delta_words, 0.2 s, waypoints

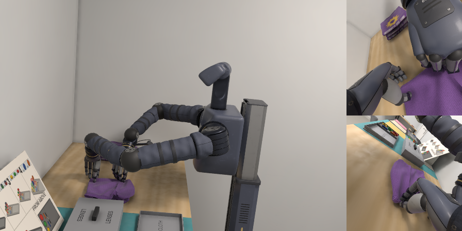R -167 710 1769, -1 100 -7, -23 -7 -97, 0, tips 12 39 125, 18 51 126, 4 51 126, -13 47 121, -27 49 109. L -303 717 1765, 1 99 -12, 10 -12 -99, 36, tips 15 -21 124, 21 -72 125, 4 -73 125, -12 -73 122, -27 -75 109. Base. Camera 1536, 2 21 98, 100 -9 0

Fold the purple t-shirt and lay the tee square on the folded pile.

R right 0t505524490i501486494m500493496r500501500l500500500 L down 2 near 1 open 1t501501500i500500500m500500500r500500500l500500500 B500500500
